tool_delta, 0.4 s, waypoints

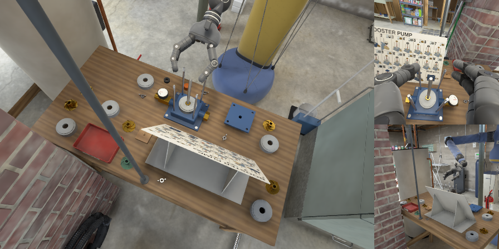R 42 609 483, -38 42 -82, -92 -9 38, 77, tips 0 -51 177, 15 48 178, -15 49 179. Base. Camera 900, 5 91 42, 100 -6 0

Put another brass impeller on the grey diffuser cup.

R504583516490495501465t500518500i500481500m500480500 B500500500
